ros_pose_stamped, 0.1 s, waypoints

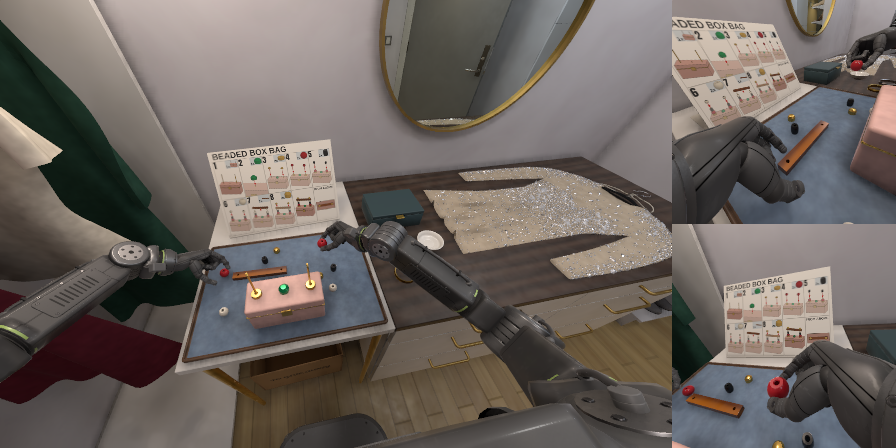R 542 -50 980, 6 76 -65, 100 -7 1, 13, tips 12 21 104, 13 56 105, 6 38 53, -9 36 47, -18 35 43. L 535 247 915, -30 -52 -80, -86 50 0, 26, tips 13 -12 104, 12 -66 106, 6 -36 62, -8 -34 56, -18 -33 50. Base. Camera 135 -13 1463, 70 -12 -71, -17 -98 0
right_pose: {position: {x: 0.5423, y: -0.0503, z: 0.9804}, orientation: {x: -0.662, y: -0.621, z: -0.309, w: 0.285}}
right_gripper: {position: 0.0127}
right_thumb: {thumb_x: 0.0124, thumb_y: 0.0215, thumb_z: 0.1043}
right_index: {index_x: 0.0129, index_y: 0.0559, index_z: 0.1054}
right_middle: {middle_x: 0.0055, middle_y: 0.0376, middle_z: 0.0531}
right_ring: {ring_x: -0.0086, ring_y: 0.0355, ring_z: 0.0469}
right_little: {little_x: -0.0184, little_y: 0.0352, little_z: 0.0428}
left_pose: {position: {x: 0.5354, y: 0.2475, z: 0.9149}, orientation: {x: 0.473, y: -0.823, z: 0.158, w: 0.272}}
left_gripper: {position: 0.0262}
left_thumb: {thumb_x: 0.0125, thumb_y: -0.0125, thumb_z: 0.1043}
left_index: {index_x: 0.0125, index_y: -0.0661, index_z: 0.1055}
left_middle: {middle_x: 0.0057, middle_y: -0.0365, middle_z: 0.0618}
left_ring: {ring_x: -0.0080, ring_y: -0.0336, ring_z: 0.0556}
left_little: {little_x: -0.0182, little_y: -0.0332, little_z: 0.0496}
base: {forward: 0.0000, left: 0.0000, turn_left: 0.000}

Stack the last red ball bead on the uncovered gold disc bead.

right_pose: {position: {x: 0.4861, y: -0.0283, z: 1.0426}, orientation: {x: -0.588, y: -0.688, z: -0.276, w: 0.322}}
right_gripper: {position: 0.0000}
right_thumb: {thumb_x: 0.0135, thumb_y: 0.0343, thumb_z: 0.1009}
right_index: {index_x: 0.0144, index_y: 0.0436, index_z: 0.1018}
right_middle: {middle_x: 0.0055, middle_y: 0.0377, middle_z: 0.0530}
right_ring: {ring_x: -0.0088, ring_y: 0.0348, ring_z: 0.0475}
right_little: {little_x: -0.0178, little_y: 0.0343, little_z: 0.0427}
left_pose: {position: {x: 0.5802, y: 0.2784, z: 0.8886}, orientation: {x: 0.541, y: -0.785, z: 0.169, w: 0.249}}
left_gripper: {position: 0.0264}
left_thumb: {thumb_x: 0.0125, thumb_y: -0.0116, thumb_z: 0.1041}
left_index: {index_x: 0.0126, index_y: -0.0655, index_z: 0.1055}
left_middle: {middle_x: 0.0057, middle_y: -0.0371, middle_z: 0.0611}
left_little: {little_x: -0.0180, little_y: -0.0327, little_z: 0.0494}
base: {forward: 0.0001, left: -0.0001, turn_left: 0.000}
